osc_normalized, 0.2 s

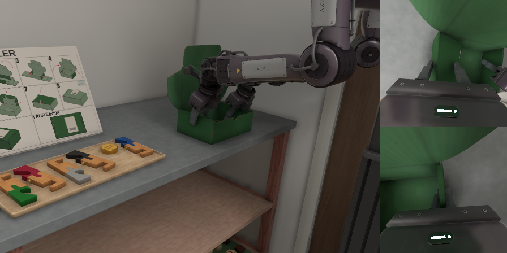R 477 -124 22, 45 -1 -89, -3 -100 0, 9. L 454 85 74, 42 -27 -87, -1 -96 29, 53. Base. Camera -249 976 422, 60 -73 -32, -75 -66 8

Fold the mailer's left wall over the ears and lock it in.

[0.000, 0.000, 0.000, 0.000, 0.000, 0.000, 1.00, 0.036, -0.010, -0.096, 0.190, 0.080, -0.026, 0.08, 0.000, 0.000, 0.000]
